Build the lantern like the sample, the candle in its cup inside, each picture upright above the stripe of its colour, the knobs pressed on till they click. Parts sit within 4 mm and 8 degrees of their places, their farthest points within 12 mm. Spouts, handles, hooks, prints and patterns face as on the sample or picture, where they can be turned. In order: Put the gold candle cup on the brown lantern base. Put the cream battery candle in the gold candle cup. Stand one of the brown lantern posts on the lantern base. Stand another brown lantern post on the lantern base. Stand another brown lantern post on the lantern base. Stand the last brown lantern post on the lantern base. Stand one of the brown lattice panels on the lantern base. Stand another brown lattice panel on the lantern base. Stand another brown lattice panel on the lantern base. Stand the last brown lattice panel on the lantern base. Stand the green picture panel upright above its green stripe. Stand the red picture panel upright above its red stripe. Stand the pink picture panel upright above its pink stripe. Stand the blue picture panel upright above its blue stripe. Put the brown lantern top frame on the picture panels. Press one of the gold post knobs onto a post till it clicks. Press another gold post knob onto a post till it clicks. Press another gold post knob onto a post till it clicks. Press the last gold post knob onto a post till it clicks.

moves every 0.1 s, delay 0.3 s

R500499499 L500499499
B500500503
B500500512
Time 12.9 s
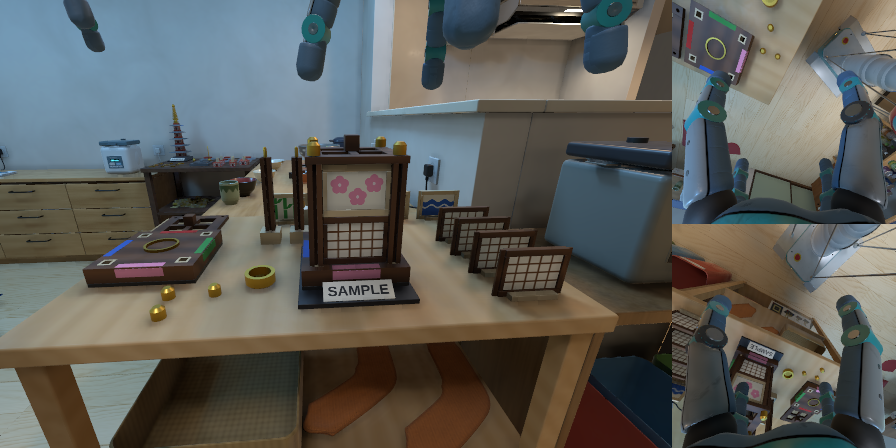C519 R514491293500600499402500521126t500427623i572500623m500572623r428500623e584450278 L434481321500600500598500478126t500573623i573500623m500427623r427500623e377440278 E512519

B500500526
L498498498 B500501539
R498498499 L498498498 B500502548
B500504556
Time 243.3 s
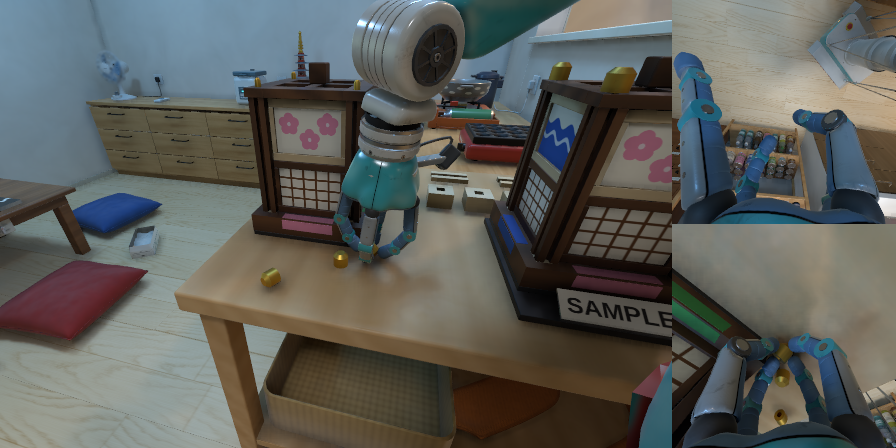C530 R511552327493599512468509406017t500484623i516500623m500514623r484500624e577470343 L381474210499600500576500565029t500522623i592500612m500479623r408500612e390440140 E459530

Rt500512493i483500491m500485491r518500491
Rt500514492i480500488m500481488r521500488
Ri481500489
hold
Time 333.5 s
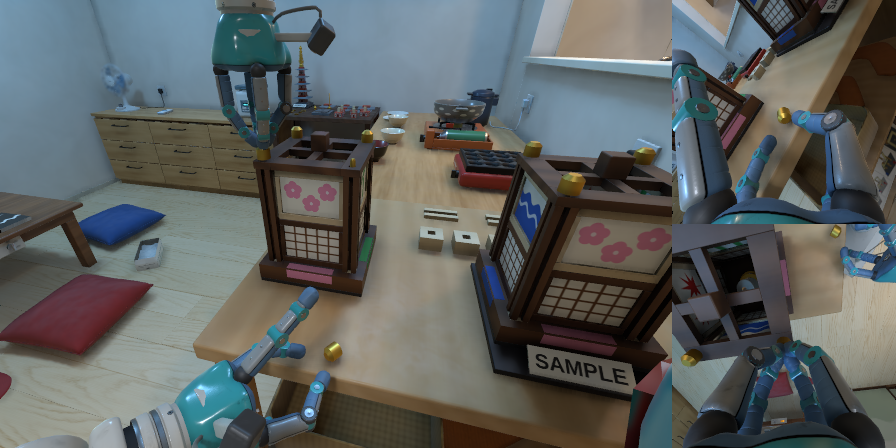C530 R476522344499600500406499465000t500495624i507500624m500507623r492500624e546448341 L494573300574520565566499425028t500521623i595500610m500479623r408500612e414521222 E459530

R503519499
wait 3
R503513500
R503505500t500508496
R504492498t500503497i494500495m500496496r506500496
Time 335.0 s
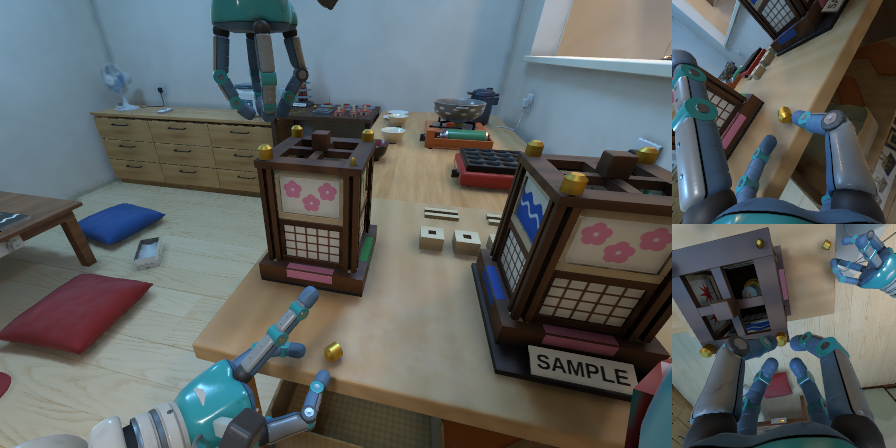C530 R479513342500600500406500465024t500481624i519500623m500519623r481500623e550444339 L494573300574520565566499425028t500521623i595500610m500479623r408500612e414520221 E459530

L504500503501501500500
L508501506
L512502509
L513503510
L510502508
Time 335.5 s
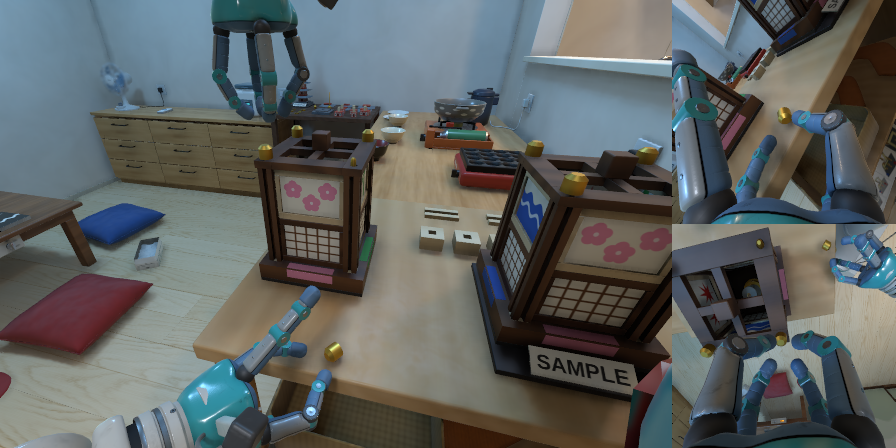C530 R479513342500600500406500465026t500480623i520500624m500520623r480500623e550444340 L495573301574520564566499425028t500521623i595500610m500479623r408500612e415520222 E459530

L506500504
L503499502
hold
hold
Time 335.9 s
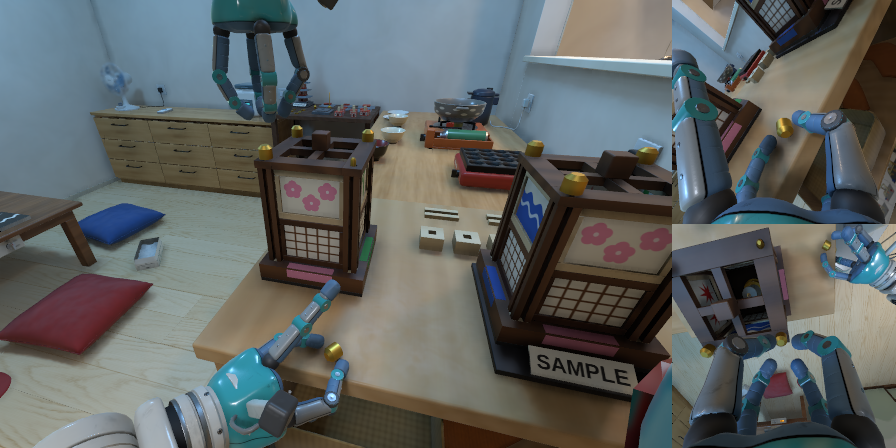C530 R479513342500600500406500465027t500480623i520500624m500520623r480500623e550444339 L499574305574519564565500424028t500521623i595500610m500479623r408500612e421521226 E459530

Lt500496500i501500499m500504500
Lm500505500
Lt500496500
Lt500496500m500505500
Lt500496500m500505500
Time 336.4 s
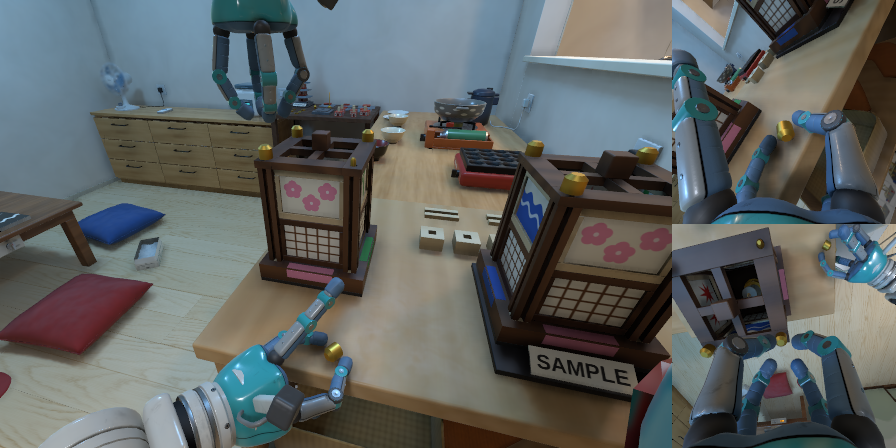C530 R479513342500600500406500465027t500480623i520500624m500520623r480500623e550444340 L500574306574519564565499424027t500520623i595500610m500480623r408500612e422521227 E459530

Lt500496500m500505500
Lt500495500m500505500
Lt500497498m500506497
Lt500492495i499500500m500513492r498500498
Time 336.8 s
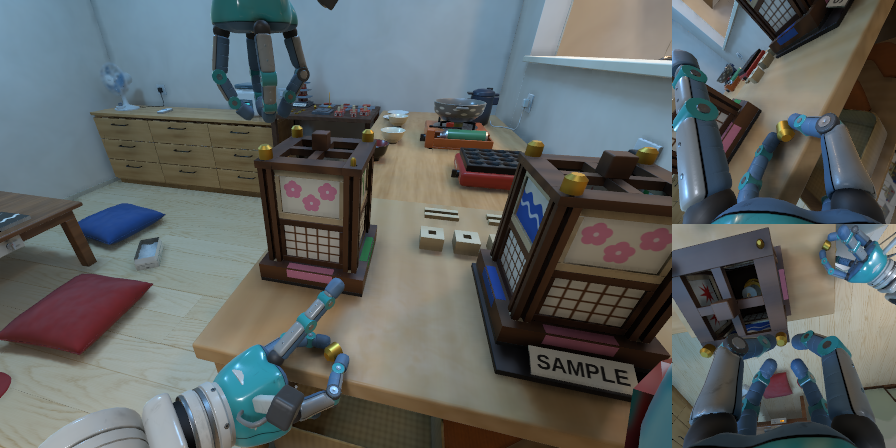C530 R479513342500600500406500465027t500480623i520500624m500520623r480500623e550444340 L500574305574519564565499424016t500515623i594500610m500485623r408500612e422521227 E459530

Lt500488492i497500503m500520487r501500501
Li494500504r503500503
Lt500487493i495500504r504500503
Li495500504m500518490r504500503
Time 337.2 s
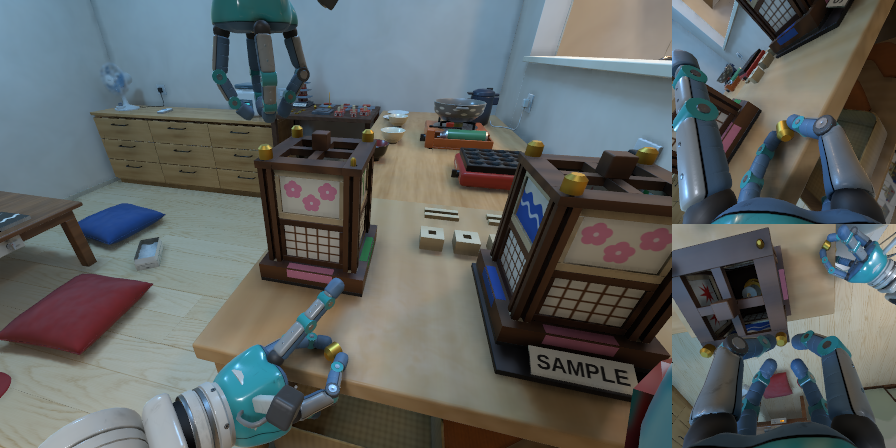C530 R479513342500600500406500465027t500480623i520500624m500520623r480500623e550444340 L500574305574519564565499424013t500513623i594500611m500487623r408500612e422521227 E459530

Li494500504r504500503
Li496500503
hold
L500498499499500501500i498500501m500518489
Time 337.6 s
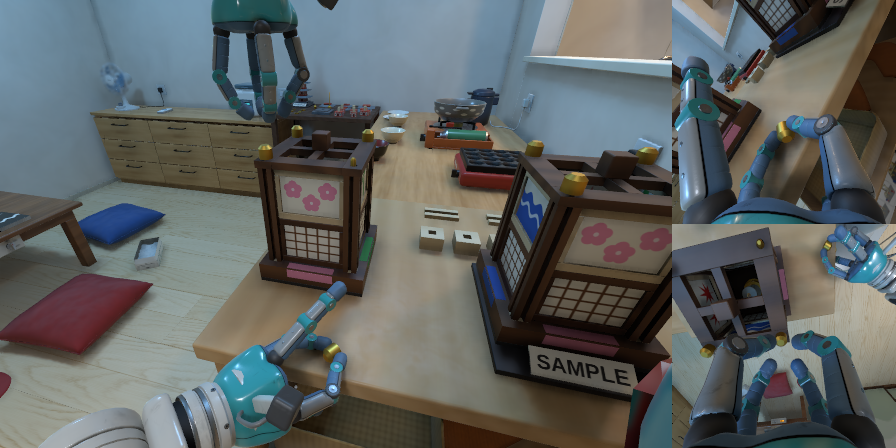C530 R479513342500600500406500465027t500480623i520500624m500520623r480500623e550444340 L500574305574519564565499424011t500513622i588500615m500488622r412500615e422521227 E459530

L500496499498499503500i499500500
L499495501495498506500
L498495501492498509500i498500501
L496495501489498512500i496500502
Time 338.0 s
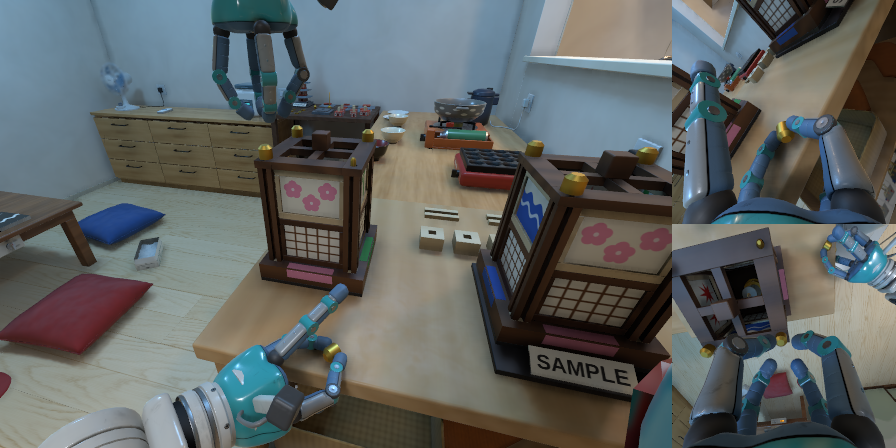C530 R479513342500600500406500465027t500480623i520500624m500520623r480500623e550444340 L500574305574520564565499424011t500512622i584500618m500488623r415500617e422521227 E459530

L494495500487498513500
L491495501487497514500
L488496503487497514500i497500502
L486497504486496514500
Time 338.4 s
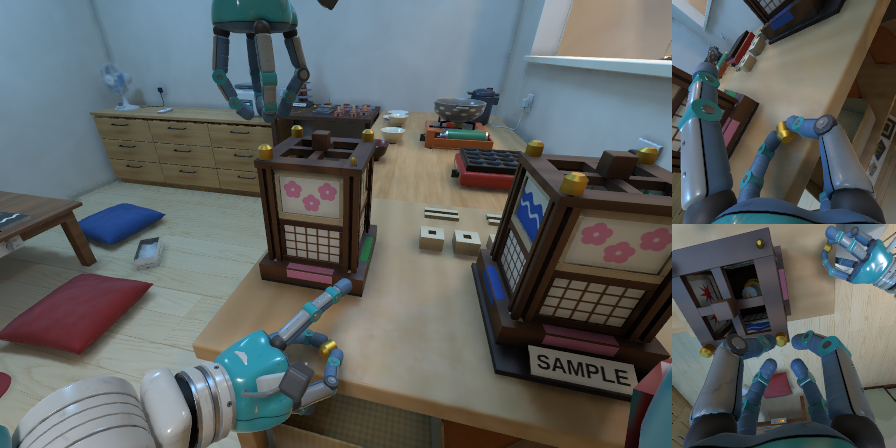C530 R479513342500600500406500465027t500480623i520500624m500520623r480500623e550444339 L499573306568537563568500427011t500512622i582500619m500488623r415500618e418521224 E459530

L486497505486496514500
L486497505486496513500i499500500
L487498504486497513500i501500499
L487499503486497513500
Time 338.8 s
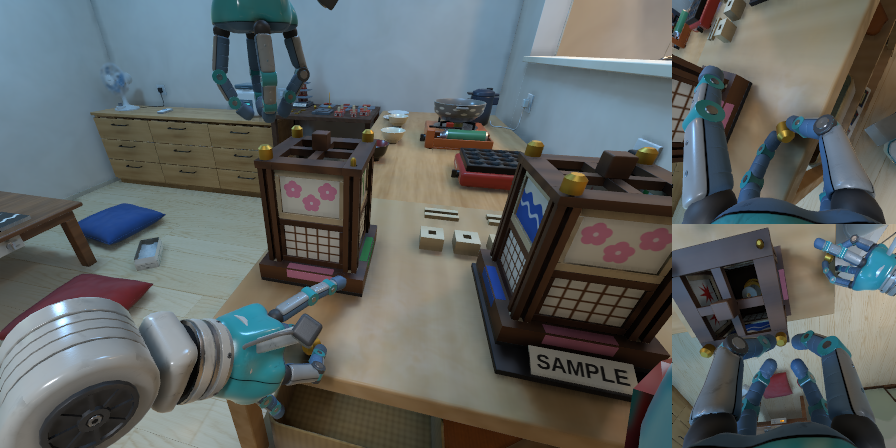C530 R479513342500600500406500465027t500480623i520500624m500520623r480500623e550444340 L493573307555562556571499430011t500512622i578500621m500488623r415500618e418520225 E459530

L488500501486497512500i499500500
L489499501486497512500
L491499503486496512500
L494498504487496512500
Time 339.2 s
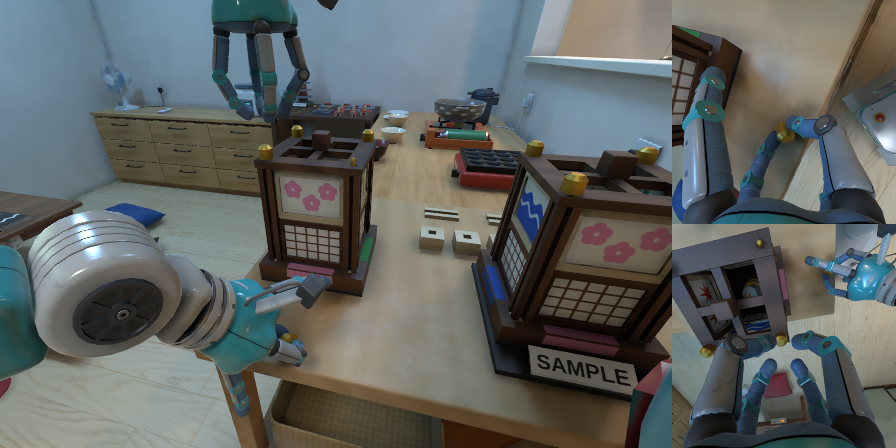C530 R479513342500600500406500465027t500480623i520500624m500520623r480500623e550444340 L487573309538582543575499434011t500512622i578500621m500488623r415500618e420511233 E459530

L497498503489497510500
L499498501492498507500
L500498500495499504500
L500499500497500502500
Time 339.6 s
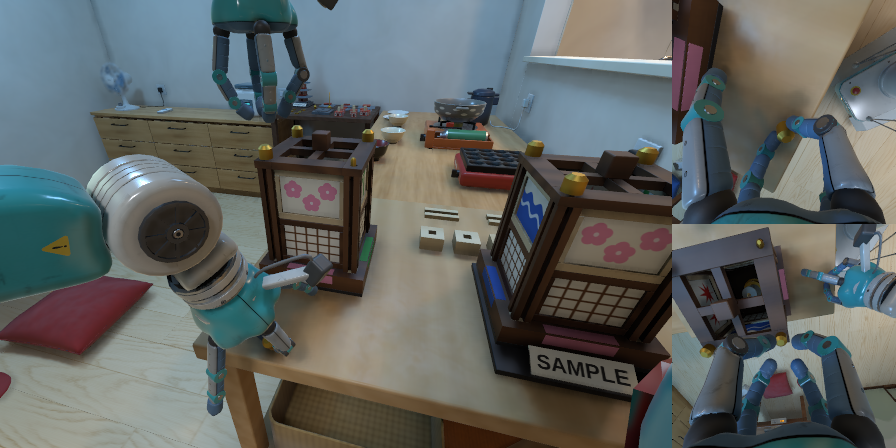C530 R479513342500600500406500465027t500480623i520500624m500520623r480500623e550444339 L482574310521594526578500438011t500512622i576500622m500488623r415500618e428504241 E459530

hold
hold
L500498499
hold
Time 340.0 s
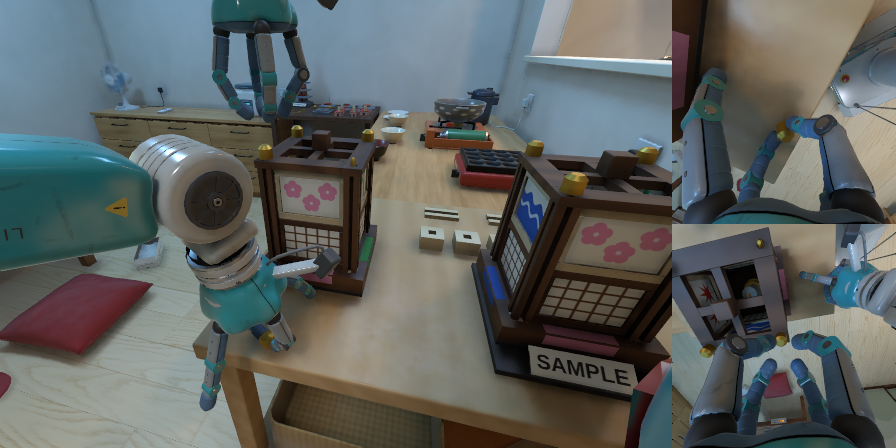C530 R479513342500600500406500465027t500480623i520500624m500520623r480500623e550444340 L482574310513598517580500439011t500512622i576500622m500488623r415500618e434501244 E459530

hold
L500500500
L500502500t500491495i499500500m500514492
Lt500497499i499500500m500505498
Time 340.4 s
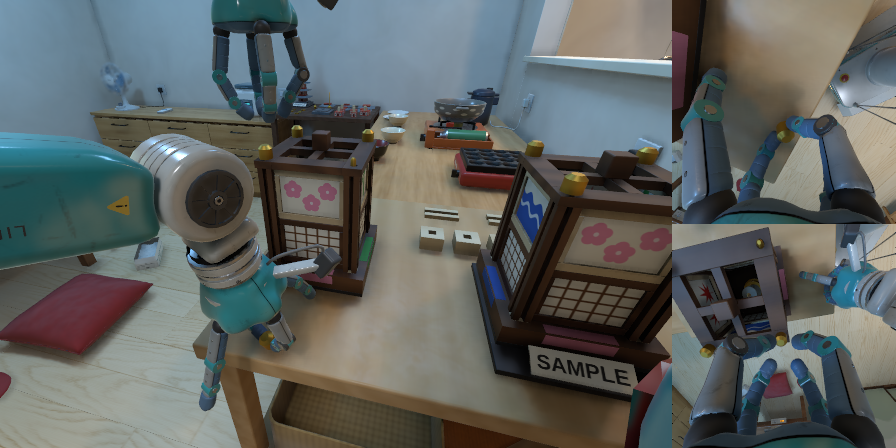C530 R479513342500600500406500465027t500480623i520500624m500520623r480500623e550444340 L482574310513598517579500439011t500512622i576500622m500488623r415500618e434501244 E459530

Lt500501500i501500500m500499500
Lt500502500i501500500m500498500
Lt500503500m500497500
Lt500504500m500496500
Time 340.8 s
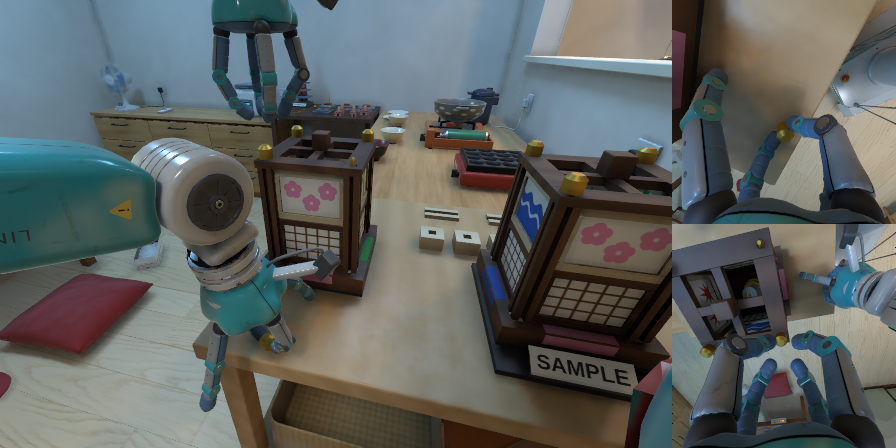C530 R479513342500600500406500465027t500480623i520500624m500520623r480500623e550444340 L481575311513598517579500439012t500513623i575500622m500487623r415500618e434502244 E459530

Lt500506500i509500495m500494500r495500496
Lt500504500i513500493r492500494
Li514500492r494500495
Li511500492r495500496
